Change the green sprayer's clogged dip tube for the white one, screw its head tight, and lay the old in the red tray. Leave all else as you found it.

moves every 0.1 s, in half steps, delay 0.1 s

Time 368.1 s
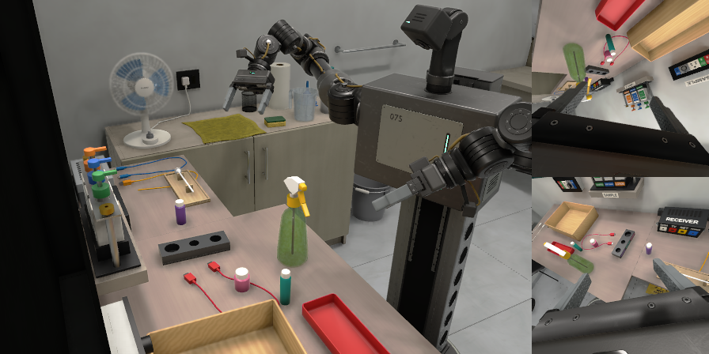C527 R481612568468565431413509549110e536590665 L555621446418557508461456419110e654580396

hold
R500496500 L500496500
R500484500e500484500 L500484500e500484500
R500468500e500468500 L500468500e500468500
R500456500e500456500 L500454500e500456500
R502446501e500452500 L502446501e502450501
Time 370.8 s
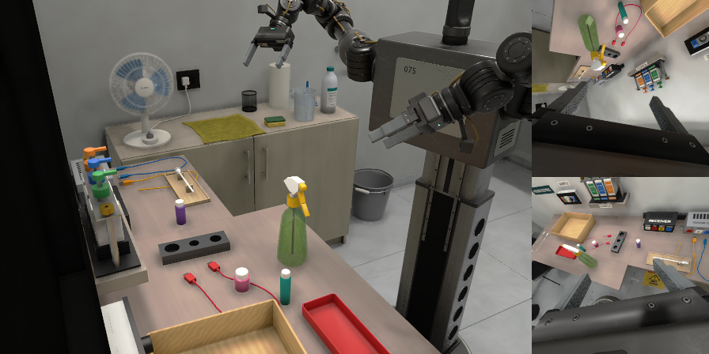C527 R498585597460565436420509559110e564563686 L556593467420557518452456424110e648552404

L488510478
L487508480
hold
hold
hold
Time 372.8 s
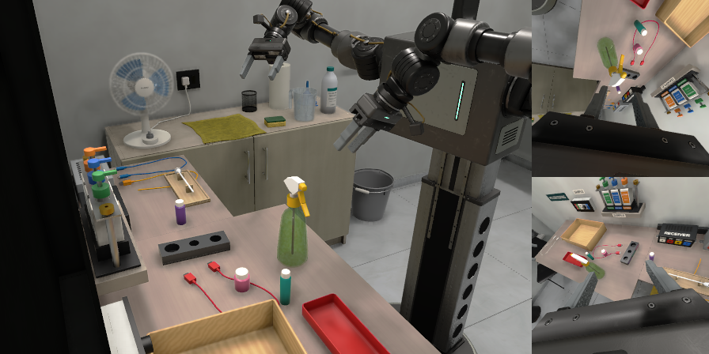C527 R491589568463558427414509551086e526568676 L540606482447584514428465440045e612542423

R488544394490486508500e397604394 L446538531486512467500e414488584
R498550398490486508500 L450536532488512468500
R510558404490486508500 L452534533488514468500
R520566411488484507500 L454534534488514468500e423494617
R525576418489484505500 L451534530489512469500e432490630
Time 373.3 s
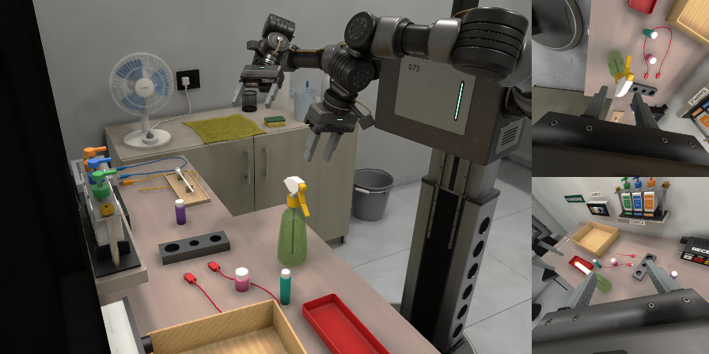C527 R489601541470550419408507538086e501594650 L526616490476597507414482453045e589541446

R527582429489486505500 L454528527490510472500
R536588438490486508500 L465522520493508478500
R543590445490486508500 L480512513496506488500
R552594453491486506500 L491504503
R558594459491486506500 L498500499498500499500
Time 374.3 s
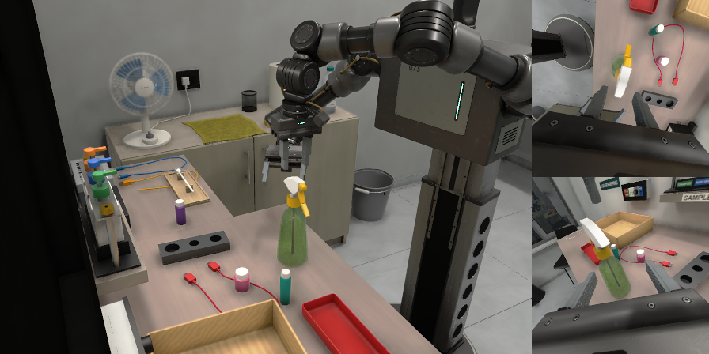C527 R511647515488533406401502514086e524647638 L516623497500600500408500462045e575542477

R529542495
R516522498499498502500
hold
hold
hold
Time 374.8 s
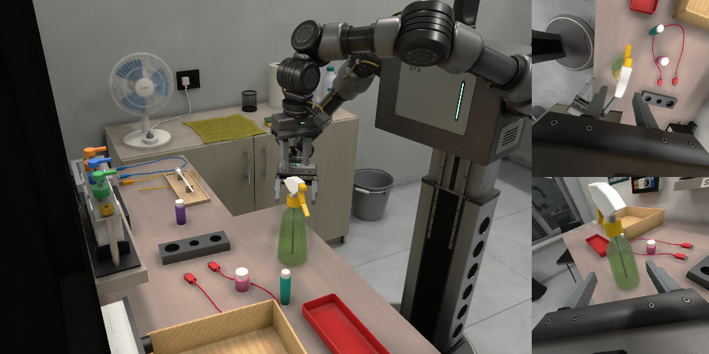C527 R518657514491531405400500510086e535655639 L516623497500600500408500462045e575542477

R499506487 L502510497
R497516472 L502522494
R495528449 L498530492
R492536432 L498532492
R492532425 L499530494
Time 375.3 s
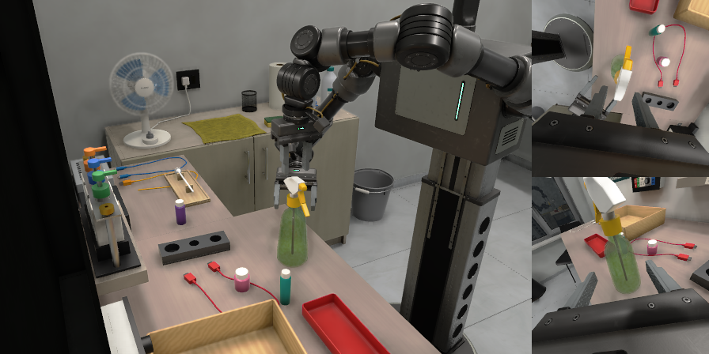C527 R517661508491531405400500510086e536658633 L516626496500600500408500462045e574544475

R494526429500500500497 L501526496
R497520443 L503524499
R497514460 L502522501
R499506480500500500497 L499520502
R499502494 L499518502
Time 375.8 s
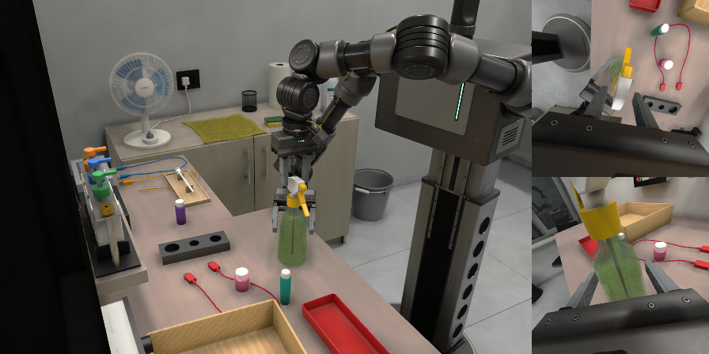C527 R515667492491531405400500509083e537664617 L516633495500600500408500462045e573549473

R500498500500500500497 L502512501
L502504501
R502498501500500500497
hold
R500500500500500500497
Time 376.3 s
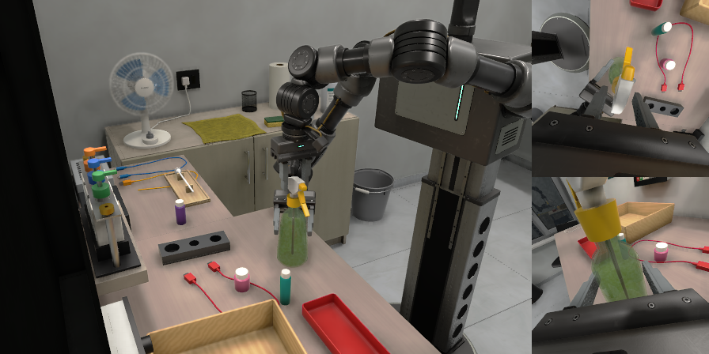C527 R515667491491531405400500509074e536664616 L516636495500600500408500462045e573550473

hold
R500500500500500500497
hold
R500500500500500500497 L500500500500500500469
hold
hold
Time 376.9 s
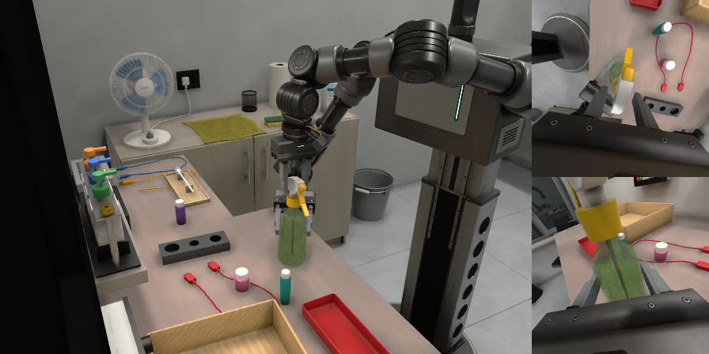C527 R515667491491531405400500509068e536664616 L516636495500600500408500462045e573550473

R500500500500500500497
hold
hold
L501502498500496500500
L501504498500486500495
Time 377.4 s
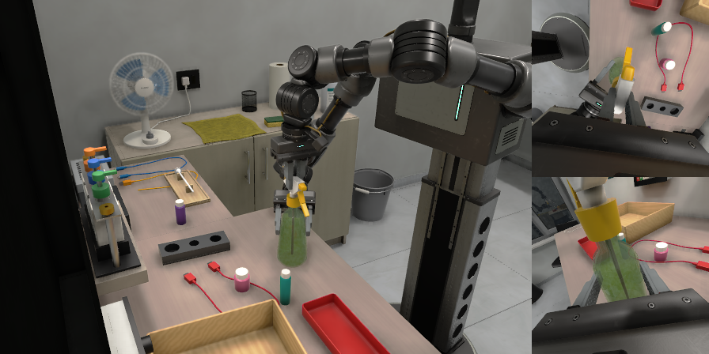C527 R515667491491531405400500509066e536664616 L516636495500600500408500462017e573550473

L501506498500470500500
L500508500500448500500
L500506500500426500500e498512496
L500506500500404500500e499506497
L501504498500390500500e501500498
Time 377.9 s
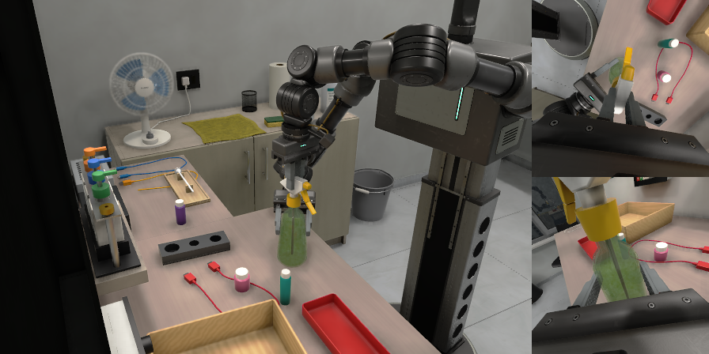C527 R515667491491531405400500509066e536664616 L516636495500600500427500432017e572552473

L501504498500386500500e501498498
L501502498500382500500e500498500
L500502500500382500500e500500500
L500500500500382500500e500502500
L501500498500384500500e500500500
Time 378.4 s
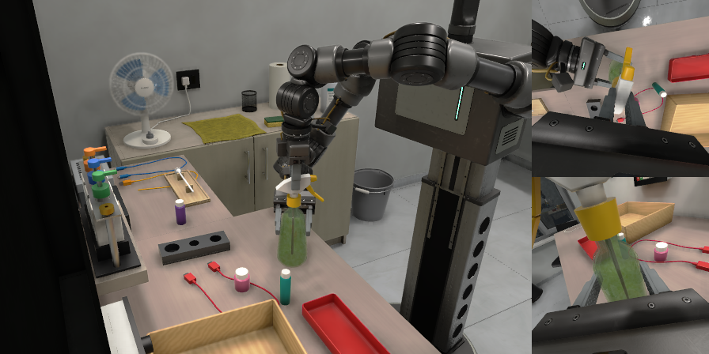C527 R515667491491531405400500509066e536664616 L516636495500600500519500402017e572552473

L499500497500382500500e501498498
L499500497500384500500e501500498
L501500498500384500500e498502499
L501500498500386500500e500498500
L501500498500384500500e499498502
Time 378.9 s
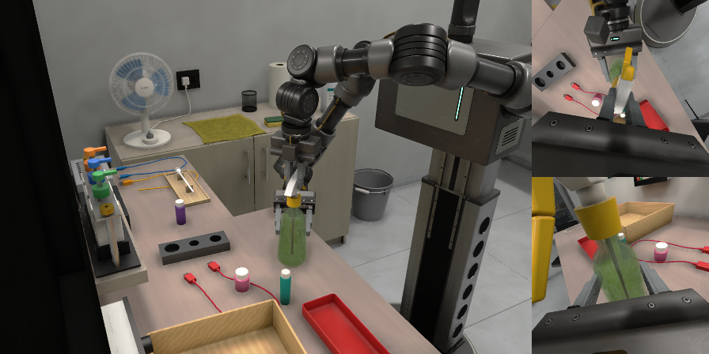C527 R515667491491531405400500509066e536664616 L516636495500600500594500467017e572552472

L501500498498384499500e501498503
L501500498498384499500e499502502
L501500498498386499500e501498503
L501500498498384499500e501498503
L501500498498386499500e501498503
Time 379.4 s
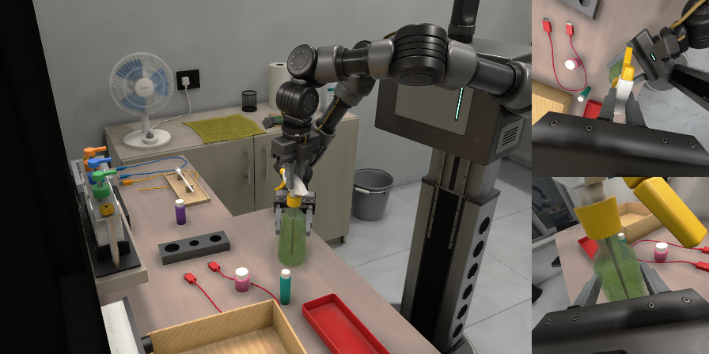C527 R515667491491531405400500509066e537664616 L516636495500600501576500565017e572551472

L501500498498386499500e499502502
L501500498498394499500e501500503
L501500498498418499500
L503500499498458499500
hold
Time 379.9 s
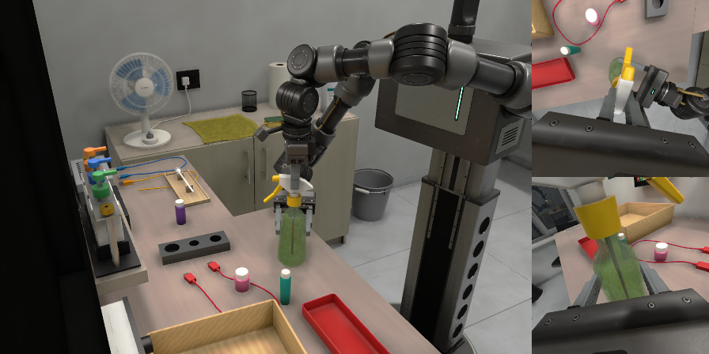C527 R515667491491531405400500509066e537664616 L516636495500600500494500600017e572552472

R500500500
L501500498500500500500
hold
hold
L501500498498500499527
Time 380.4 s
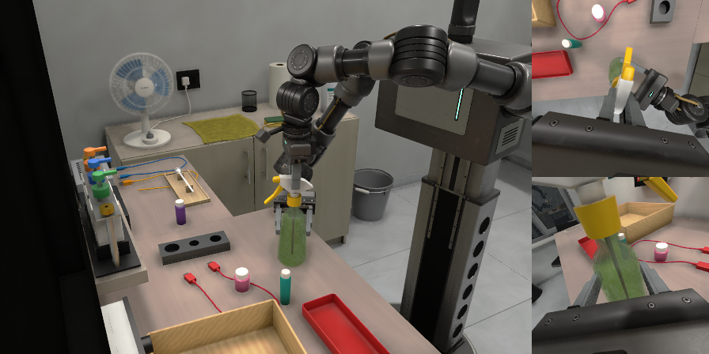C527 R515667491491531405400500509066e537664616 L516636495500600501487499599017e572552472

hold
hold
hold
L502500501500502500500
hold
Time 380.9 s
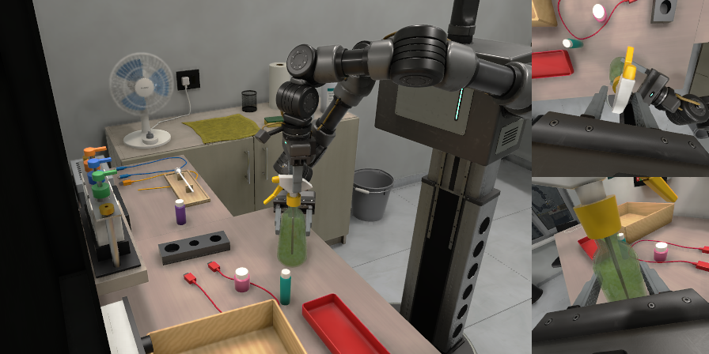C527 R515667491491531405400500509066e536664616 L516636495500600500487500599044e572552472

L500490500500504500500
L500472500500510500500
L500458500500520500500
L502458501500532500500e510462514
L500468500500552500500e511462517
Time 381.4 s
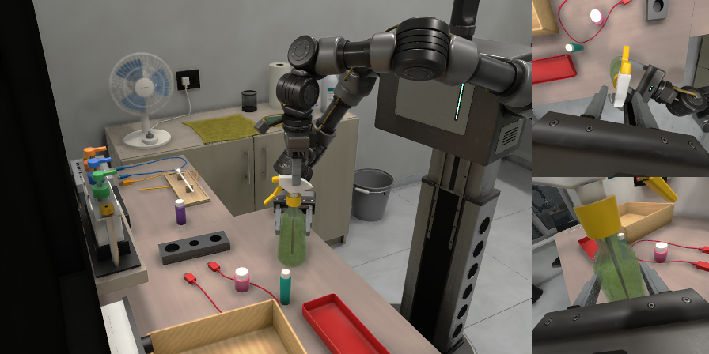C527 R515667491491531405400500509066e537664616 L516630495500600500498500600044e573549473

L500484500500578500500
L500496500500598500500
L500500500500606500500
L500498500500608500500
L500500500500610500500e511472517
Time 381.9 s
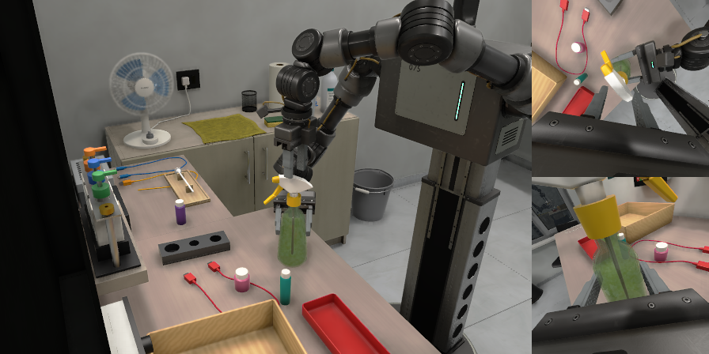C527 R515667491491531405400500509066e537664616 L516627495500600500569500572044e575541476

L500500500500608500500e508478513
L500500500500608500500e504492505
L500500500500608500500e503498499
L500500500500608500500e501500498
L500500500500608500500e501500498
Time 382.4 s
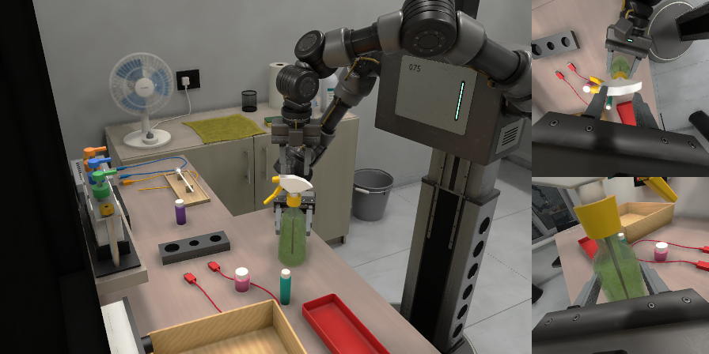C527 R515667491491531405400500509066e537664616 L516627495500600500598500483044e577537479

L500500500500608500500e501500498
L500500500500608500500e501500498
L500498500500608500500e501500498
L500510500500596500500e499508494
L500532500500572500500e492524490
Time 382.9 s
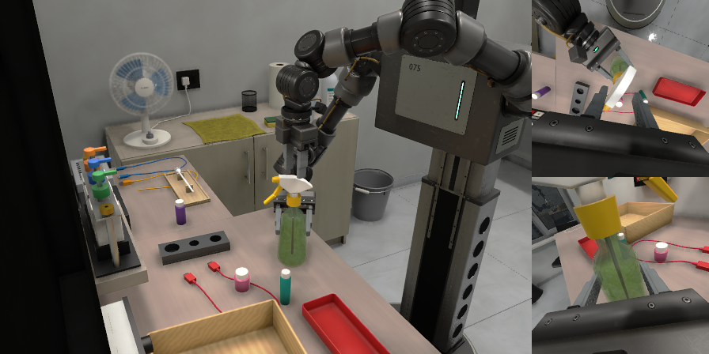C527 R515667491491531405400500509066e537664616 L516627495500600500541500409044e577537479

L502544501500544500500e489530488
L500540500500524500500e490530486
L501528498500510500500e492524487
hold
L500502500
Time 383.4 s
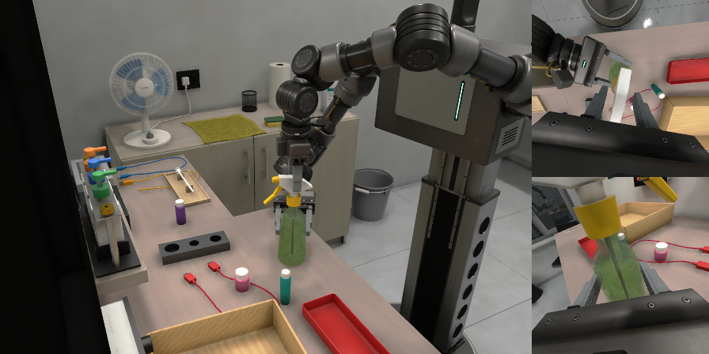C527 R515667491491531405400500509066e537664616 L516636495500600500512500401044e574544476

hold
L500500500500500500469
hold
hold
hold
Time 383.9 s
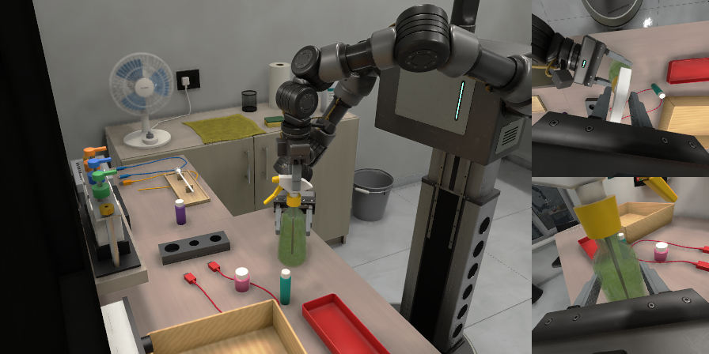C527 R515667491491531405400500509066e537664616 L516636495500600500512500401024e574545476

hold
hold
L500500500500488500495
L500500500500462500500
L500500500500434500500
L501500498500412500500
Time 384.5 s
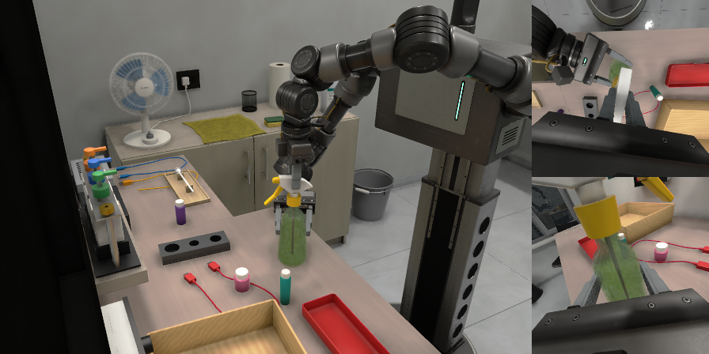C527 R515667491491531405400500509066e537664616 L516636495500600500524500403017e574545476

L501500498500400500500
L501500498500396500500
L500500500500396500500e496518492
L500500500500396500500e499506497
L500500500500396500500e500500500
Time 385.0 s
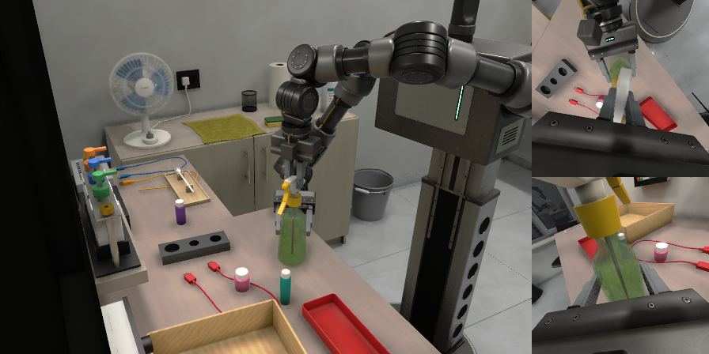C527 R515667491491531405400500509066e537664616 L516635495500600500589500455017e572551473

L500500500500396500500e500502500
L500500500500396500500e500500500
L500500500498396499500e502500501
L501500498500396500500e500496500
L501500498500396500500
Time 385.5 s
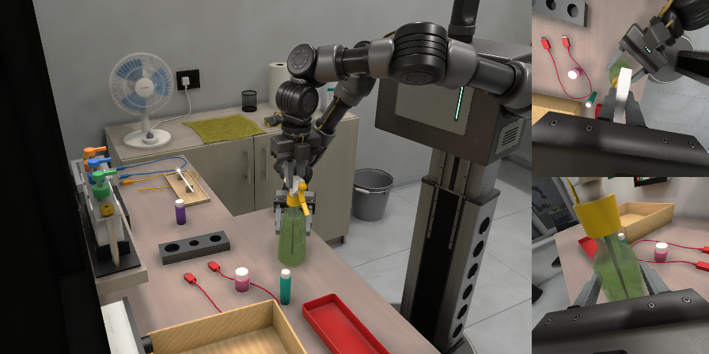C527 R515667491491531405400500509066e537664616 L516635495500600501589500546017e572551473

L501500498498396499500e502498501
L500500500498394499500e501494506
L500500500498396499500
L500500500498396499500e502500501
L501500498500400500500
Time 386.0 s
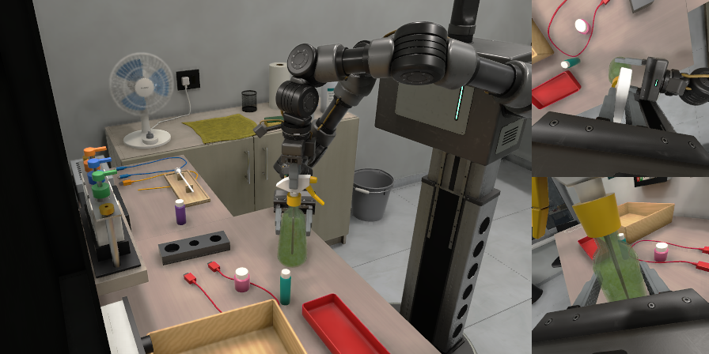C527 R515667491491531405400500509066e537664616 L516635495500600500514500599017e572552472

L501498498500406500500
L501500498500426500500
L501500498500462500500
hold
hold
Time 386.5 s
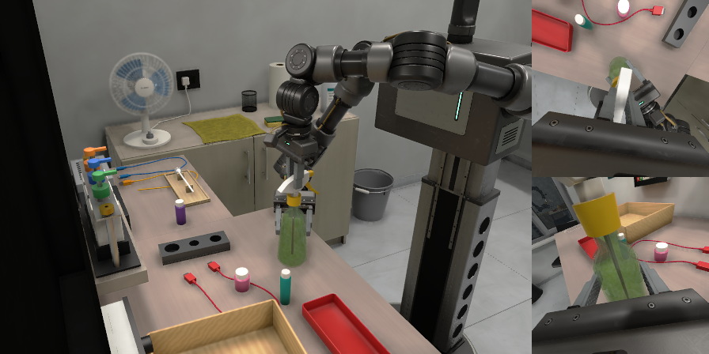C527 R515667491491531405400500509066e537664616 L516635495500600501447499585017e572554471

L500500500498500499527
hold
hold
hold
hold
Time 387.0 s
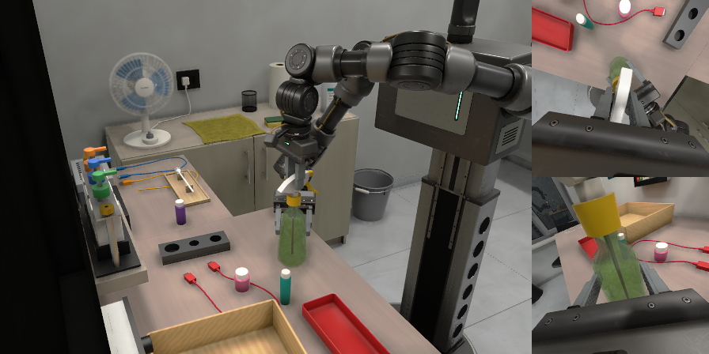C527 R515667491491531405400500509066e537664616 L516635495500600500447500585034e572554472

hold
L500498500
L500482500500508500500
L500464500500516500500e511462509
R500500500500498500500 L502456501500526500500e515450514
R502500501500496500500 L503460499500538500500e515454514
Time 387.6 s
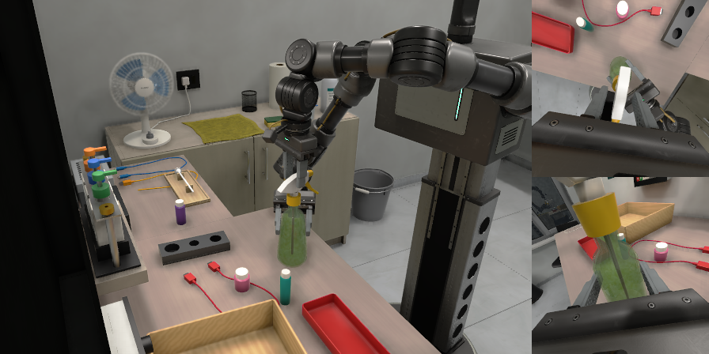C527 R515667491491531405400500509066e537664616 L516632495500600500452500587044e572551473

R502500501500494500500 L502474501500566500500e511466512
R500500500500494500500 L500490500500592500500
R500500500500494500500 L498498499500606500500
R500500500500494500500 L500500500500610500500
R503500499500494500500 L500500500500610500500
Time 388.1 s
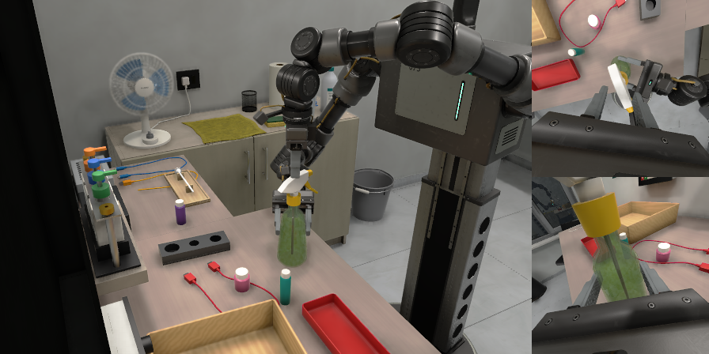C527 R515667491495530405400500505066e534663616 L516626495500600500514500599044e575542476

R503500499500494500500 L502500501500612500500
R501500498500494500500 L500500500500610500500
R500500500500494500500 L500500500500610500500e506486509
R500500500500494500500 L501500498500610500500e503494502
R500500500502494501500 L500500500500610500500e501500498
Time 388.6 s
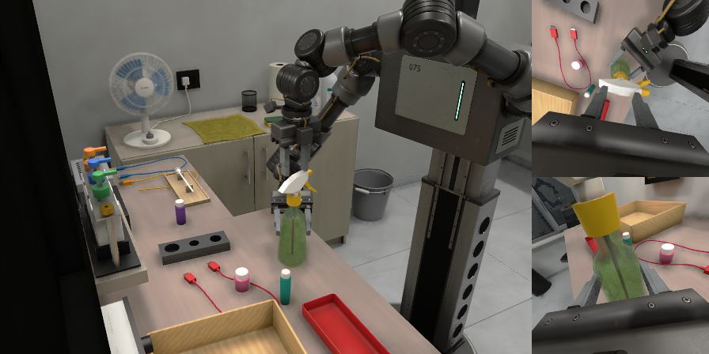C527 R516667491501530405400500499066e531661616 L516626495500600500591500542044e577537479

R500500500500494500500 L500500500500610500500e500500500
R500500500500494500500 L500500500500612500500e500500500
R502500501500494500500 L500500500500610500500e502498501
R503500499 L500498500500610500500e501500498
R503500499500496500500 L500498500500610500500e501500498
